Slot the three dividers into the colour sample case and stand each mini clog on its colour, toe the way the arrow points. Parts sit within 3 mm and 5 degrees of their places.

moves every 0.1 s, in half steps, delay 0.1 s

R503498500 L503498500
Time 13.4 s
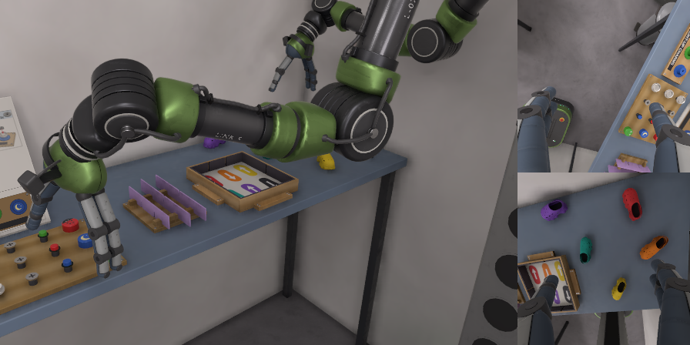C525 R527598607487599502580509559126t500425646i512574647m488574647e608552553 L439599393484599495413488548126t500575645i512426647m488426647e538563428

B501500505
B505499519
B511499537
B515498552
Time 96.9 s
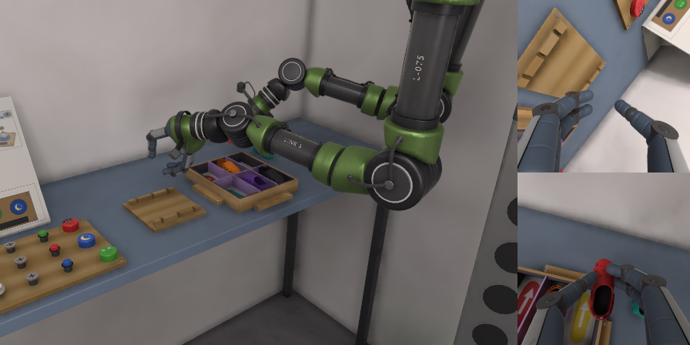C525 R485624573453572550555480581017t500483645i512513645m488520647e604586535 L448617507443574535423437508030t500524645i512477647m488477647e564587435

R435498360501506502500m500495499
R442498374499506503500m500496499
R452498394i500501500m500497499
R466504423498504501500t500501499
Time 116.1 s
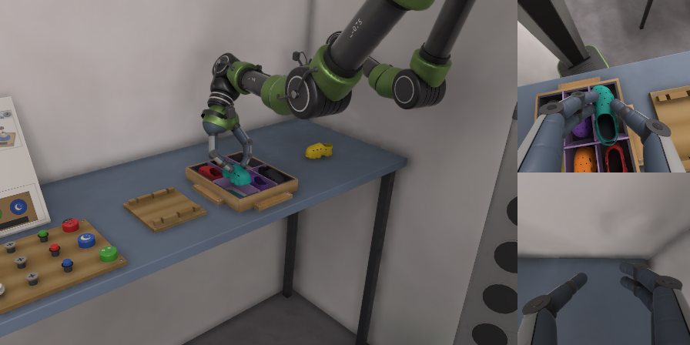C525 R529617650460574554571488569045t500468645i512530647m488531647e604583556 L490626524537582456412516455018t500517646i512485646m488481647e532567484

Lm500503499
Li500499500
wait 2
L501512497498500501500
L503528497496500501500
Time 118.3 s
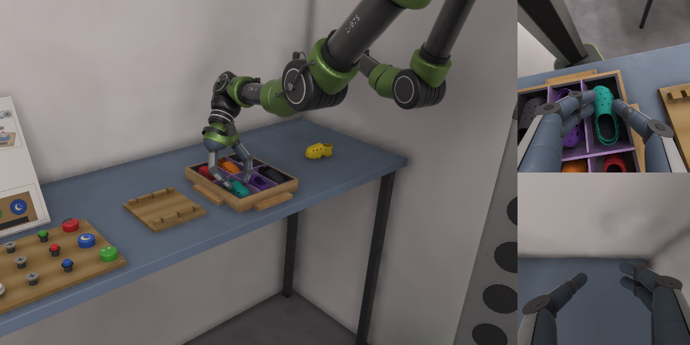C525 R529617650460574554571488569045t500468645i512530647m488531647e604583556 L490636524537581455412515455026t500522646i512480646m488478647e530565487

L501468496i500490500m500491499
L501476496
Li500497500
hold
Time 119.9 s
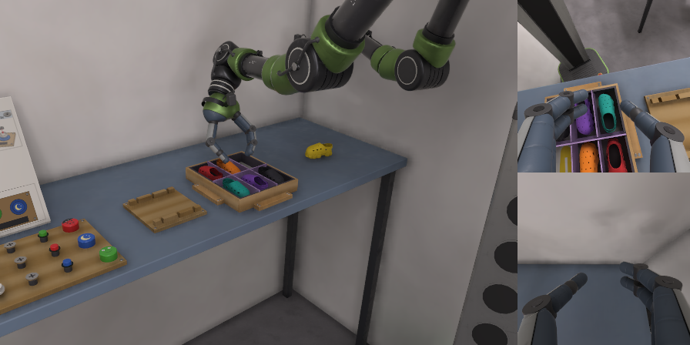C525 R529601650460574554571488569045t500468645i512530647m488531647e604569556 L490616524537581455412515455046t500532646i512470646m488470646e531552485

R501446497e499446503 L501448497e497442503
R501446496e499446503 L501448496e497442503
R501444496e499446503 L501446496e497442503
R501444496e499446503 L501444496e497442503
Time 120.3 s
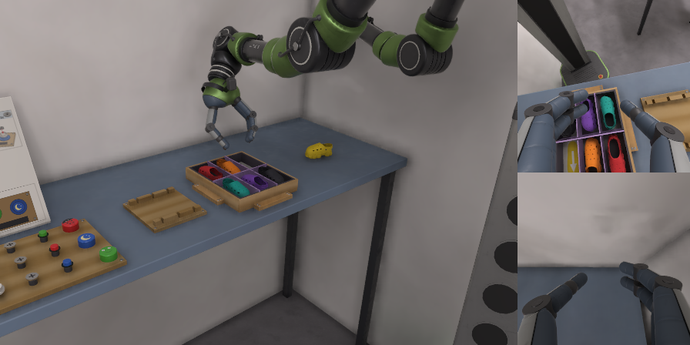C525 R529592650460574554571488569045t500468645i512530647m488531647e604559556 L490607524537581455412515455046t500532646i512470646m488470646e531543485

R501444497e497446503 L501444497e497442503
R501446497e497446503 L501446497e497442503
R501450497e499446503 L501452497e496442506
R499460498e499448503 L501460497e496442506
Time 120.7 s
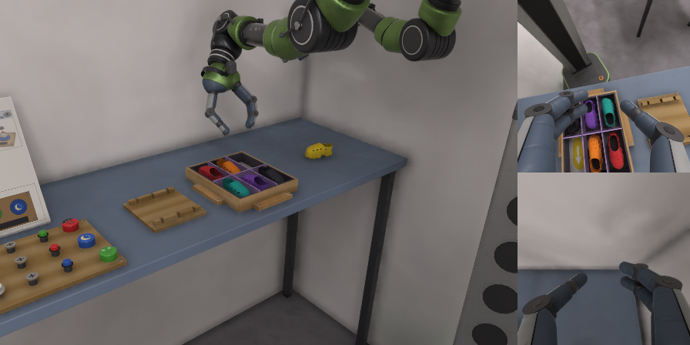C525 R529583650460574554571488569045t500468645i512530647m488531647e604550556 L490598524537581455412515455046t500532646i512470646m488470646e531533485

R501474497e499464503 L503474497e496458506
hold
hold
hold
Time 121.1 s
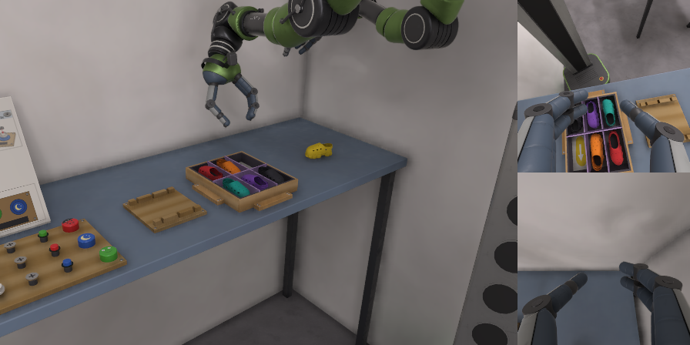C525 R529581650460574554571488569045t500468645i512530647m488531647e604546556 L491595524537581455412515455046t500532646i512470646m488470646e531529486

R502500493499498498500 L498500494501498504500
R503506486499492496500 L493504487503494509500
R511522471497480491500 L482512474510486522500
R519540453496466484500 L471524460517478536500
R527562433494450479500 L458538441527466552500
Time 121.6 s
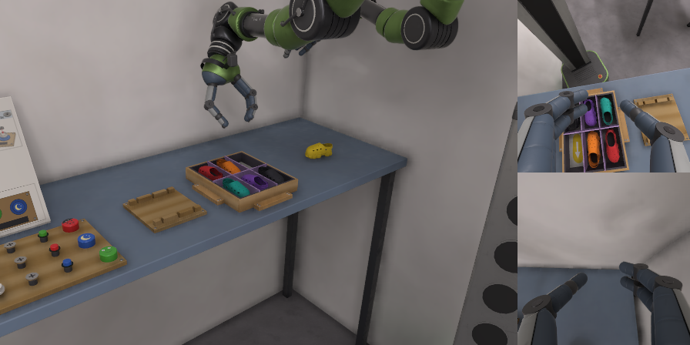C525 R530583648459576550566487574045t500468645i512530647m488531647e604546556 L489597522533585459413510451046t500532646i512470646m488470646e533533480

R534578416494436477500 L447548428535456562500
R537590408492428477500 L439554420543448567500
R538594404491422480500 L437556418550444567500
R538596404492420484500 L439556420554444561500
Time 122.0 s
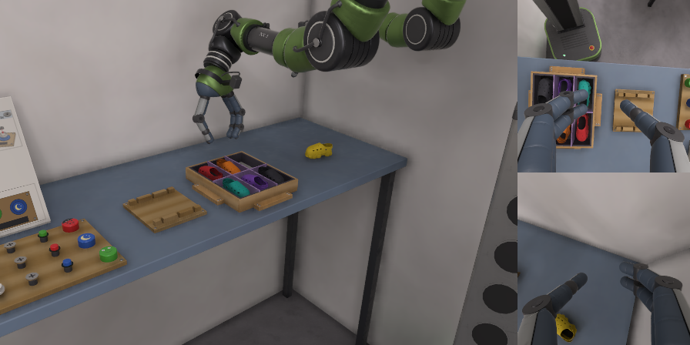C525 R536597634454583531533483593045t500468645i512530647m488531647e605546555 L479606511507599484429494430046t500532646i512470646m488470646e542544462

R538596404494418489500 L443554425554446555500
R540598403494418496500 L451548435550454544500
R540598403496418499500 L460538448542464534500
R538594406496422506500 L475524466529476522500
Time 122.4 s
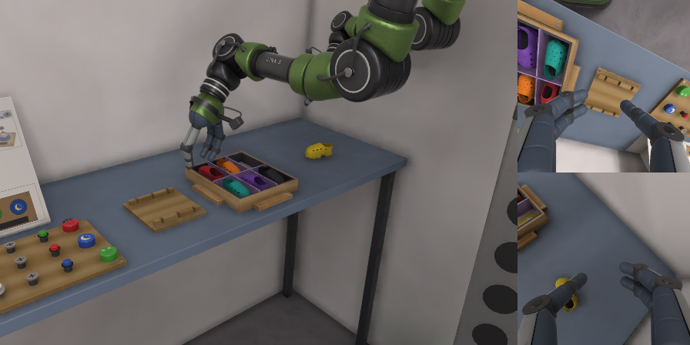C525 R542614617450587505485485598045t500468645i512530647m488531647e605546556 L468615500477597512454501411046t500532646i512470646m488470646e551548447

R536586411497426510500 L486512479517486513500
R530562423498436511500 L495504491
R523538439498450511500
R516530460499466509500
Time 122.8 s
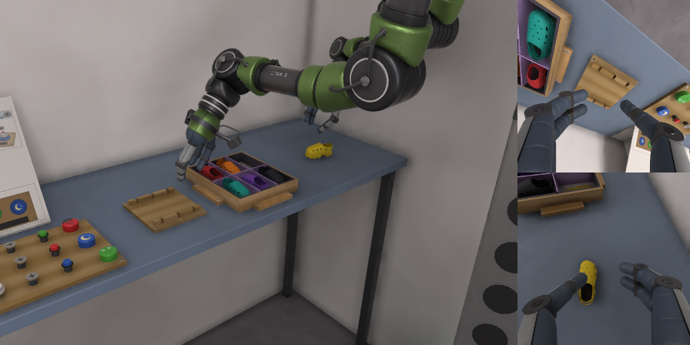C525 R548628602448584482447485583045t500468645i512530647m488531647e604546556 L465617497468593520462507408046t500532646i512470646m488470646e553549444

R510532475 L501500497
R505526490501492502500
R502514495
hold
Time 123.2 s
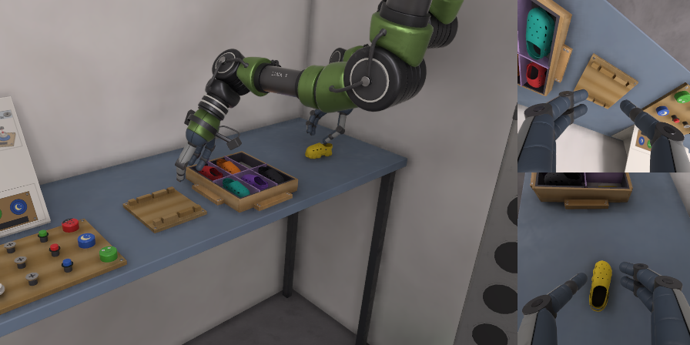C525 R549633598448582476438484577045t500468645i512530647m488531647e603545557 L465617497468593520462507408046t500532646i512470646m488470646e553549444

hold
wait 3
R501514496500504500500t500505500i500495500m500495500
R502530495500506500500
R502534495t500505500i500495500m500495500
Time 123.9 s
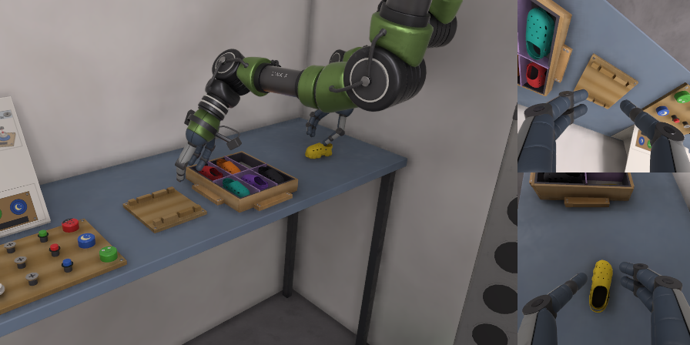C525 R549635598448582476439484577041t500470645i512528647m488529647e603545558 L465617497468593520462507408046t500532646i512470646m488470646e553549444

R501526497t500505500i500496500m500495500
R501514497t500503499i500497499m500497499
Rt500502500i500498500m500498500
Rt500504499i500496499m500497499
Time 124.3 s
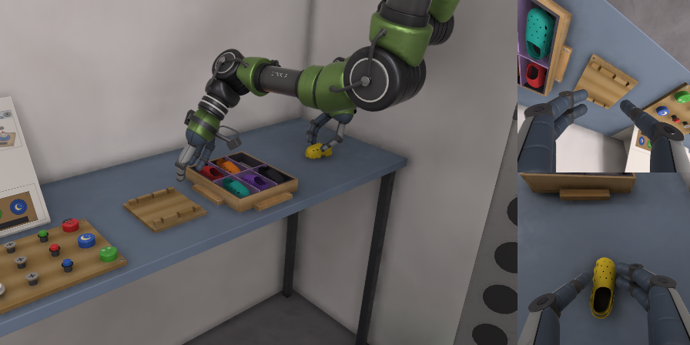C525 R549639598447582477440484578031t500476645i512523646m488523646e602544559 L465617497468593520462507408046t500532646i512470646m488470646e553549444

Rt500501500i500499500m500499500
Rt500504499i500497499m500497499
Rt500499501i500501501m500500501
hold
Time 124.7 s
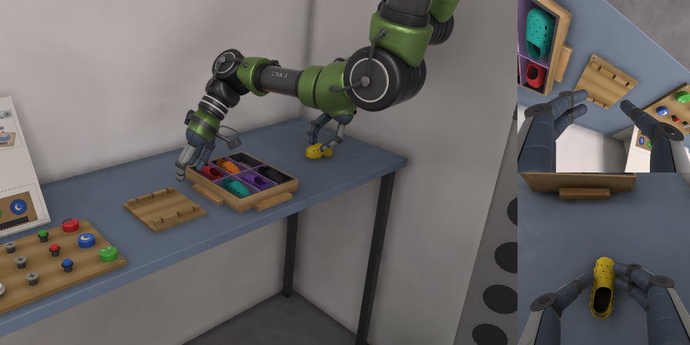C525 R549639598447582477440484578028t500477645i512522647m488522647e602544559 L465617497468593520462507408046t500532646i512470646m488470646e553549444

hold
R500500500i500501500
hold
hold
hold
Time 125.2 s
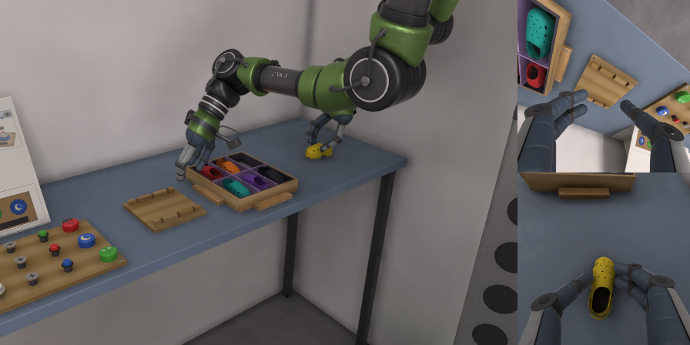C525 R549639598447582477440484578029t500477646i512523647m488522647e602544560 L465617497468593520462507408046t500532646i512470646m488470646e553549444

Rt500505500i500495500m500495500
R501500497m500494500
Rt500505500i500495500
R501498497t500503499i500498499m500496499
R501492497t500507497i500496498m500493497
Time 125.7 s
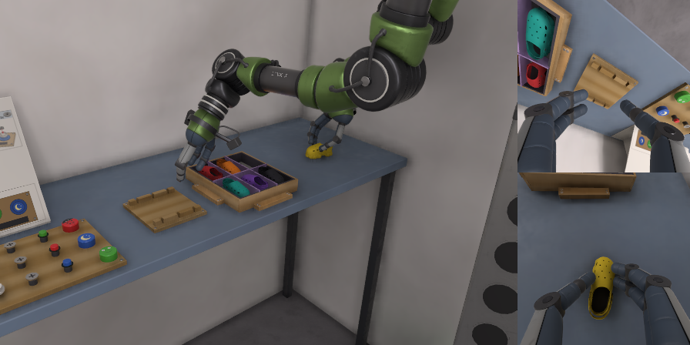C525 R549640598447582477440484578021t500480646i512518647m488519648e602544560 L465617497468593520462507408046t500532646i512470646m488470646e553549444

R501484497500502500500t500510496i500494498m500491497
R496466495500504500500i500495498m500491496
R488450491501508497500i500496499m500489496
R467438478500520494500t500508497i500497499m500488496
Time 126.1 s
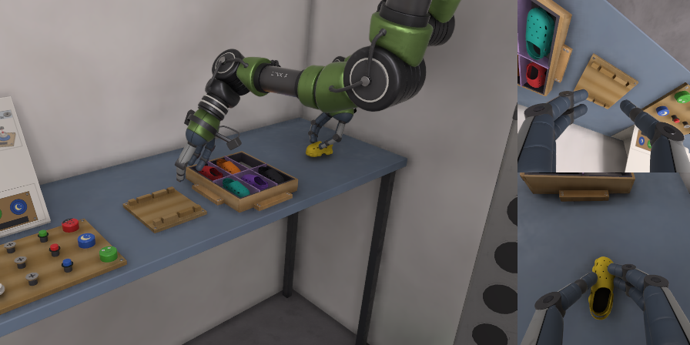C525 R549636598447582478441484579016t500483644i512513644m488520647e604546556 L465617497468593520462507408046t500532646i512470646m488470646e553549444

R444432463500536489500t500509497i500497499m500486495
R417436445502554487500i500497499
R397446431502568487500t500509497
R383464423502576489500m500485495
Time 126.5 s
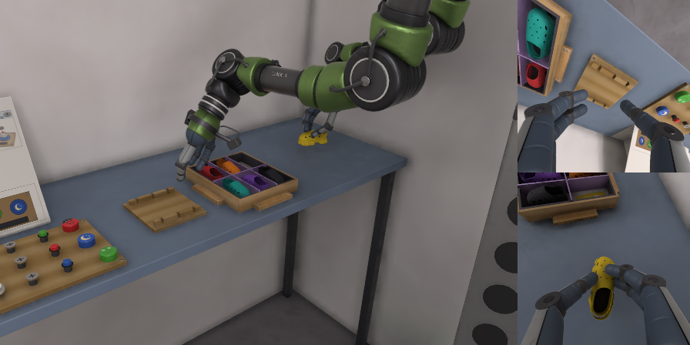C525 R538626592450586491460486590014t500484644i512509644m488520647e607549544 L465617497468593520462507408046t500532646i512470646m488470646e553549444

R378480420502582493500
R376492421504584501500
R376500421504584505500t500507498i500501501m500486496
R379502424506580511500
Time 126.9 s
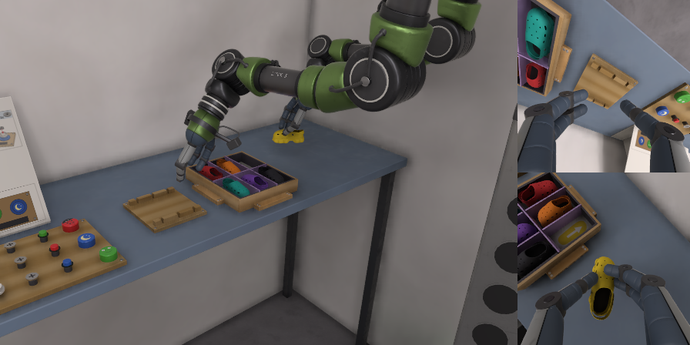C525 R517623579456588516505484599013t500484644i512509643m488520647e610549536 L465617497468593520462507408046t500532646i512470646m488470646e553549444

R386504426507576514500
R403504437508564516500t500507498m500489496
R422506449506550517500t500505499i500502501m500490497
R447512466505532513500t500504499m500491497
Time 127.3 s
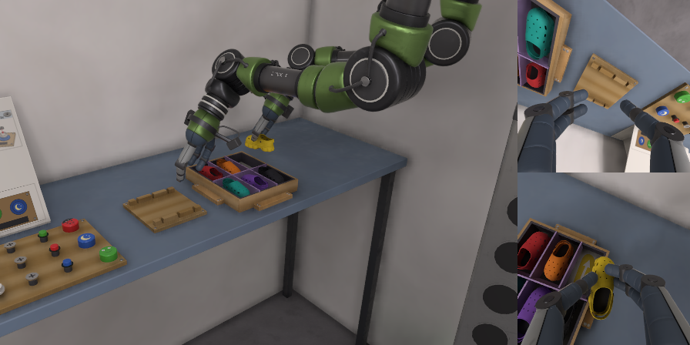C525 R499623568462585537546482587014t500483645i512510644m488520647e606549535 L465617497468593520462507408046t500532646i512470646m488470646e553549444

R470516481503518509500t500503499i500503501m500492497
R488514491t500502500i500503501m500493498
Rt500501500i500504501m500494498
hold
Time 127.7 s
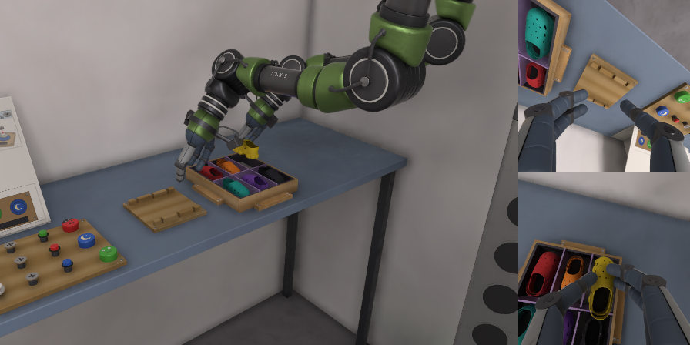C525 R494626565462582543556483581017t500482646i512513646m488519647e604549535 L465617497468593520462507408046t500532646i512470646m488470646e553549444

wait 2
Rt500504499i500499500m500494498
Rm500493498
Rt500505498
hold
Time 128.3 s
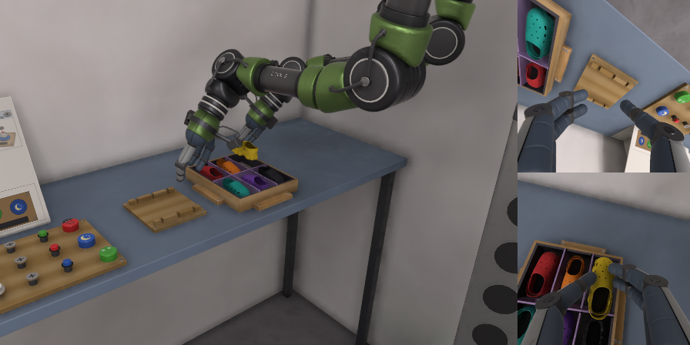C525 R493626565462582543556484581018t500482646i512514646m488518647e604549535 L465617497468593520462507408046t500532646i512470646m488470646e553549444

Rt500504499
Rt500503499m500494498
Rm500493498
R503508501500502500500
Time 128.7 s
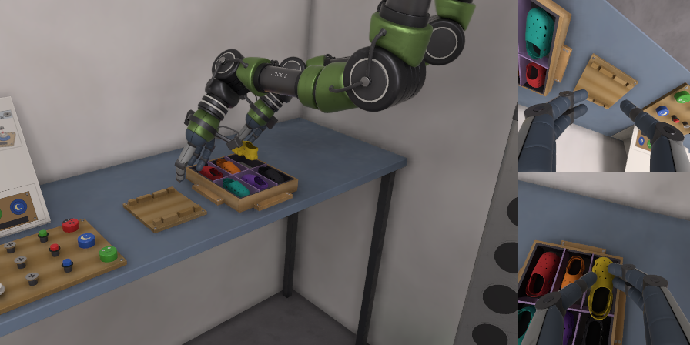C525 R494626565462582543556484581018t500482645i512514646m488519647e604549535 L465617497468593520462507408046t500532646i512470646m488470646e553549444

R503522503
R501536504502504499500
R501546502
R502546499
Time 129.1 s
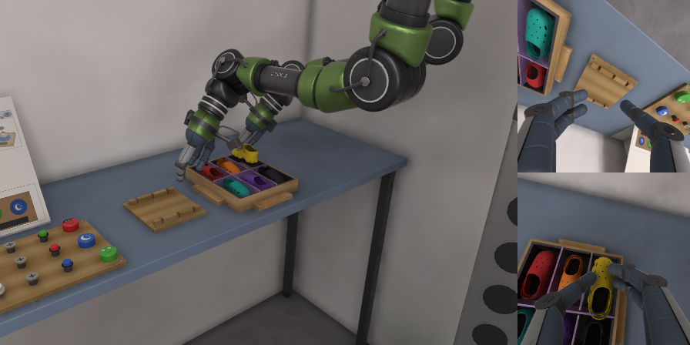C525 R494630566463582544558483580018t500482645i512514646m488518647e601549535 L465617497468593520462507408046t500532646i512470646m488470646e553549444

R504540499
R502528499
R502518499
R502512499
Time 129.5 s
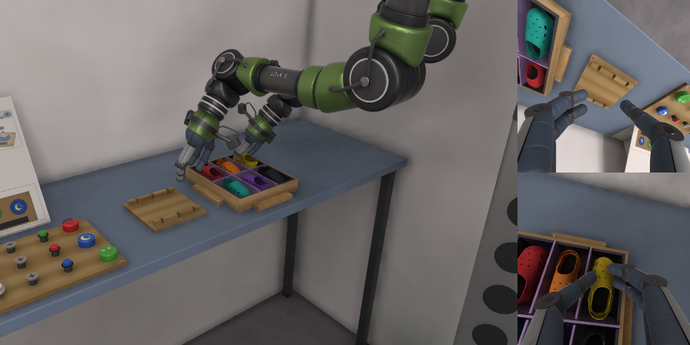C525 R494637566463582544558483580018t500482645i512514646m488518647e599548536 L465617497468593520462507408046t500532646i512470646m488470646e553549444

hold
hold
hold
Rm500495499
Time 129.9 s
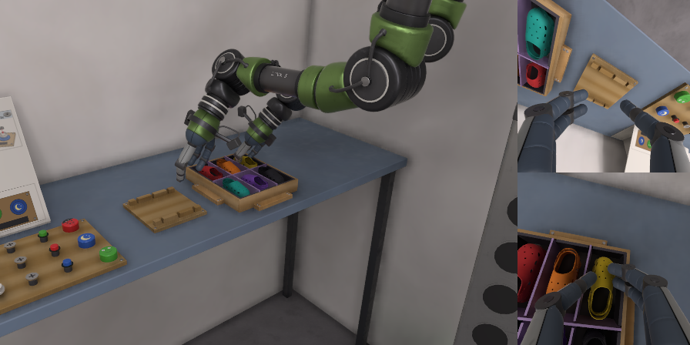C525 R494638566463582544558483580018t500482645i512514646m488518647e598548536 L465617497468593520462507408046t500532646i512470646m488470646e553549444

Rt500501500m500498500
Rt500499500i500501500m500501500
R502496499t500497500i500503500m500502500
R502488499t500496500i500504500m500503500
R503478501t500495500i500505500m500504500
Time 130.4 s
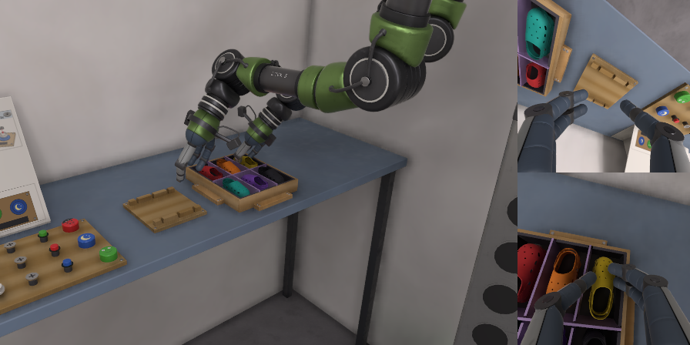C525 R494638566463582544558483580021t500480645i512516646m488521647e598548536 L465617497468593520462507408046t500532646i512470646m488470646e553549444

R504466505499500503500t500487500i500513500m500511499
R507458513t500481500i500521501m500518499
R510460535498498505500t500481500i500522501m500519500
R515468560497496510500m500513500
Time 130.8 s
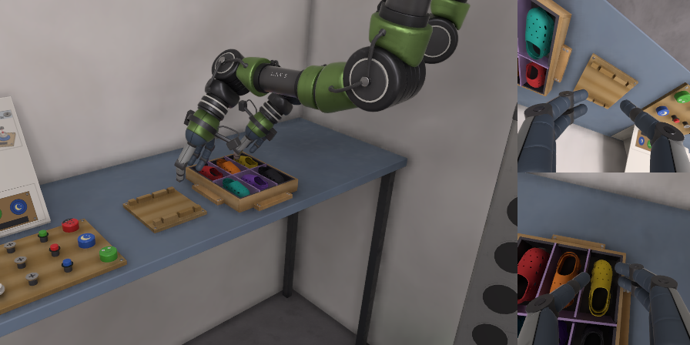C525 R494632567462582544558484580051t500464646i512532647m488534647e602549536 L465617497468593520462507408046t500532646i512470646m488470646e553549444

R524474591494494513500
R530474613492494518500
R532458625492494518500
R531448623492494520500
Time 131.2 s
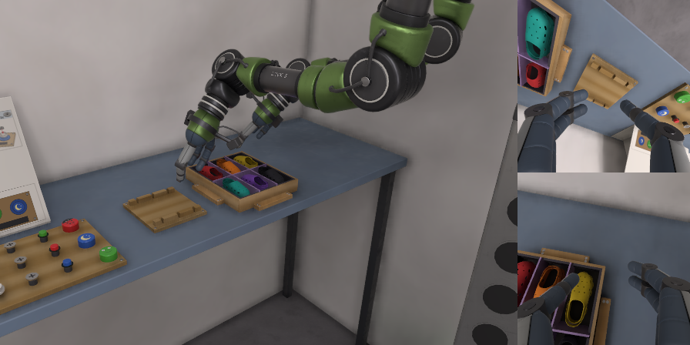C525 R498628582455580539556492582070t500456646i512542647m488543647e604549539 L465617497468593520462507408046t500532646i512470646m488470646e553549444

R527444605493496515500
R521454584494496513500
R515468554
R509482531499500504500
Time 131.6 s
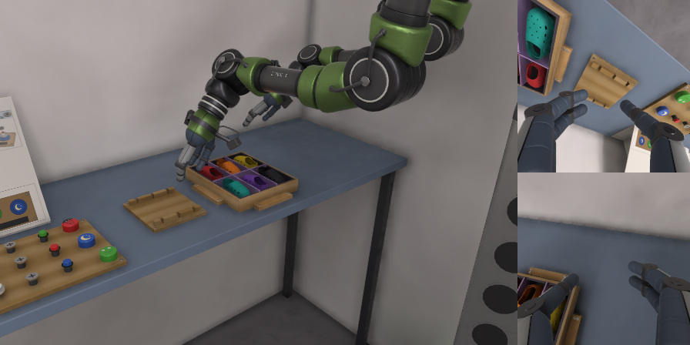C525 R502619600446577534554500584070t500456646i512543647m488543647e604548543 L465617497468593520462507408046t500532646i512470646m488470646e553549444

R504490511
hold
hold
hold
